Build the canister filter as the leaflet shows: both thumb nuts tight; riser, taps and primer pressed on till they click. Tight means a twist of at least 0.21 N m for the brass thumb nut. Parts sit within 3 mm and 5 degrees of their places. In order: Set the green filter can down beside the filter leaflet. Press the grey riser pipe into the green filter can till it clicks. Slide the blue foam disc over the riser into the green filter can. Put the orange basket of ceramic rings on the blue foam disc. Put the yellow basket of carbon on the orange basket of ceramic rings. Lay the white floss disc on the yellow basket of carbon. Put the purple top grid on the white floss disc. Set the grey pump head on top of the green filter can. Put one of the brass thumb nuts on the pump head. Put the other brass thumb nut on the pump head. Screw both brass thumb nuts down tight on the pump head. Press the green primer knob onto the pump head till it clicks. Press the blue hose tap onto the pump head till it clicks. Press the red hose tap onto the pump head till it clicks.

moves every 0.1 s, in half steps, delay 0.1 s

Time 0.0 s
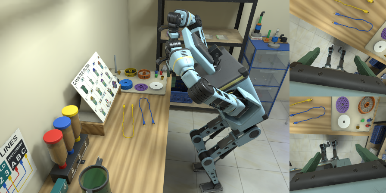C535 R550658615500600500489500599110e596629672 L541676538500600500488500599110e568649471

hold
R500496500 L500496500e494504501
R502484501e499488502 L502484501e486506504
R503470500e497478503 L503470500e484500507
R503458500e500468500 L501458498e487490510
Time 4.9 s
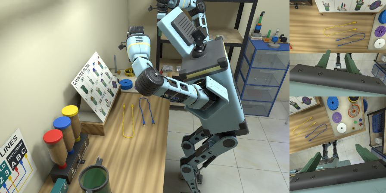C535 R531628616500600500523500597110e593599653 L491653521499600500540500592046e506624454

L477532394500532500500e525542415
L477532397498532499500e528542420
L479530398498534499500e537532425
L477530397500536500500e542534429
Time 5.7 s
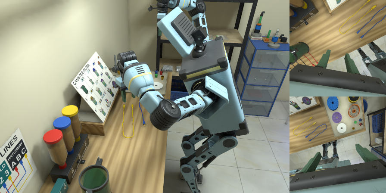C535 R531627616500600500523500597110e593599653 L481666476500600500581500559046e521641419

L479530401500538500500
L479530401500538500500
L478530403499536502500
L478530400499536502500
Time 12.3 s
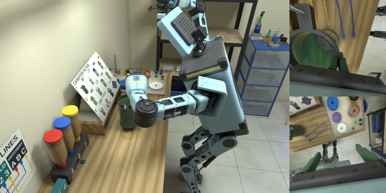C535 R531628616500600500523500597110e593599653 L491706518502600499595498469006e502656439

L499500610
L496500610e473494601
L495498609e481492607
L492498609502502504500e489492604
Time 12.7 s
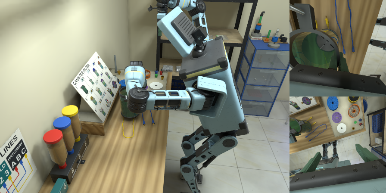C535 R531628616500600500523500597110e593599653 L491707543502600499595498468006e494655463

L491500611e495500609
L488502608e503500605
L485506608e511502608
L481504607e519502605
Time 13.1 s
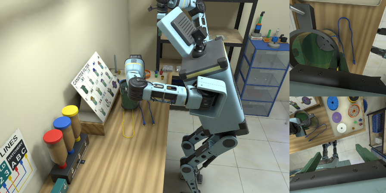C535 R531628616500600500523500597110e593599653 L489708567502600499595498468006e492655487

L481510597e524508598
L483514569e521508570
L487518538e513510541
L492518514e505510517
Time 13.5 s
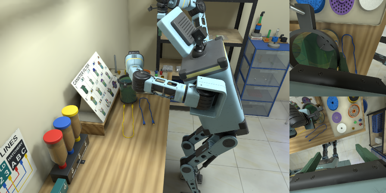C535 R531628616500600500523500597110e593599653 L486712585502600499595498468006e497657508

L496516502e500506503
L498508499
hold
hold
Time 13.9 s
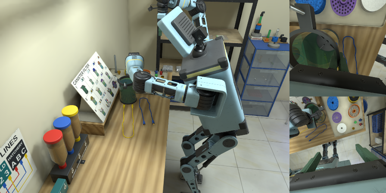C535 R531627616500600500523500597110e593599653 L486714586501600500595499468006e498658510

hold
L497504500499500502530
hold
hold
hold
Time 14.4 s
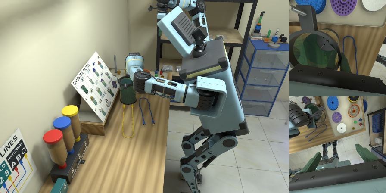C535 R531628616500600500523500597110e593599653 L486714587500600500595500468021e498659510

L500502497
hold
L501496498
L500474500
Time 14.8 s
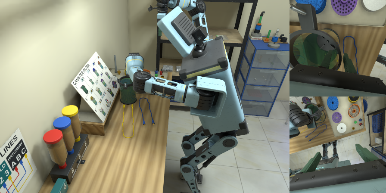C535 R531628616500600500523500597110e593599653 L486715586500600499595500468036e498659510

L500448500
L500424500
L502410501
L502424501e510456503
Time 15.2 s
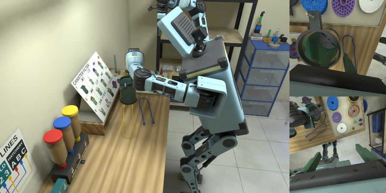C535 R531628616500600500523500597110e593599653 L486704586500600500595500468036e498654510

L500450500
L500474500
hold
hold
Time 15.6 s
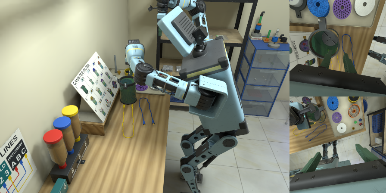C535 R531628616500600500523500597110e593598653 L486692586500600499595500468036e500647511

hold
B500498503
B499494513
B498488527
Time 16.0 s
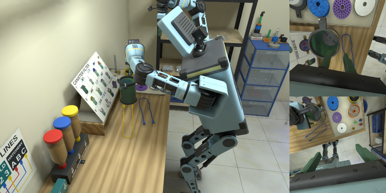C535 R531627616500600500522500598110e593598654 L486692586500600499595500469036e500647511

B497482540
B496476551
B496471561
B496469568
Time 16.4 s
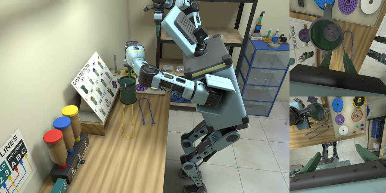C535 R524628614500600500509500600110e583598659 L483692578500600499598500482036e506647506

B496467572
B496467572
B497468570
B497470567
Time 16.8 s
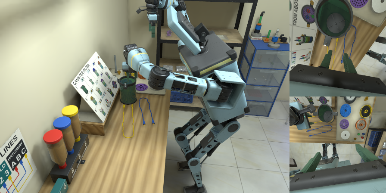C535 R515628609500600500490500599110e561598665 L482692566500600499600500501036e519647500

B497474558
B497478548
L500500497502500501500 B497483538
B498489524
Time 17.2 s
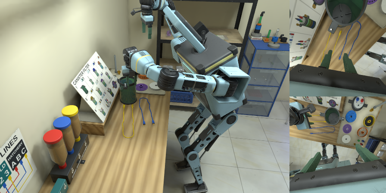C535 R506628603500600500470500595110e542598666 L482692554500600500598500520036e531647497

B499495510
hold
hold
hold
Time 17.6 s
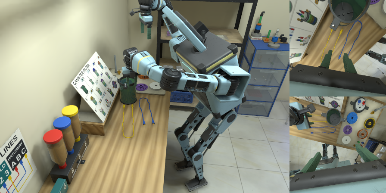C535 R505628602500600500467500595110e538598666 L482692552500600500597500523036e534647496

hold
hold
R487516520500508500460 L523494485500498500500
R470532540500518500460 L549488468500496500500
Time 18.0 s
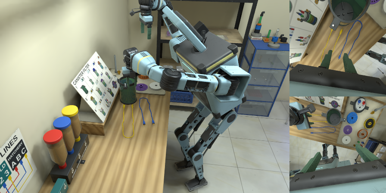C535 R505628602500600500468500595107e538598666 L483692552500600500597500523036e534647496

R458546559500528500460 L570482454500492500500
R451552571500538500460 L585478448501488498500
R447556576500546500500 L592476443501486498500e540484409
R446558577500552500500 L593476441500484497500e545480415
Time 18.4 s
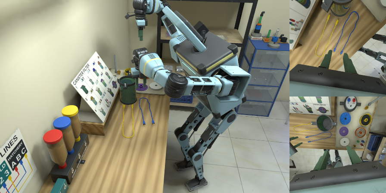C535 R495638616500600500492500600050e537605675 L499688542499600500595501530036e539646480

R447556576502554501500 L590478442500484497500
R444556576502558501500 L590476442500486497500
R443560577500562500500 L592478440500486497500
R444558576500564500500 L588478445498488499500
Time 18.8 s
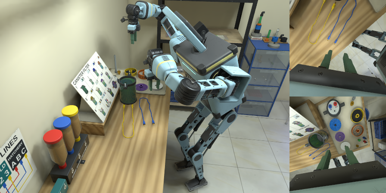C535 R483651633500600500534500594046e536614684 L519683529500600500591500541036e550643462

R446558577502566501500 L571482457498492499500
R447556576502568501500 L548488469500496497500e539488464
R444556576502568501500 L525494484501498498500e523492480
R444556576502566501500
